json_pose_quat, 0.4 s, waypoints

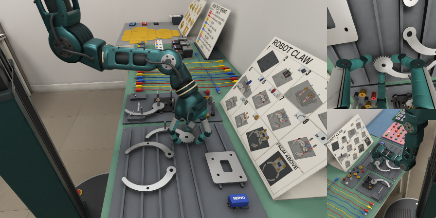R 317 -247 21, 0 0 -100, -37 93 0, 53, tips 0 -35 152, 30 17 152, -30 17 152. Base. Camera 17 -581 446, 43 69 -58, 84 -54 -2
{"arm": {"position": [0.317, -0.247, 0.021], "rotation": [0.000, -0.190, 0.982, 0.000], "gripper": 0.053, "thumb": [0.000, -0.035, 0.152], "index": [0.030, 0.017, 0.152], "middle": [-0.030, 0.017, 0.152]}, "base": [0.000, 0.000, 0.000]}

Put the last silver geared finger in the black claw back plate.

{"arm": {"position": [0.317, -0.247, 0.019], "rotation": [0.001, -0.190, 0.982, -0.004], "gripper": 0.045, "thumb": [0.000, -0.031, 0.152], "index": [0.026, 0.015, 0.152], "middle": [-0.027, 0.015, 0.152]}, "base": [0.000, 0.000, 0.001]}
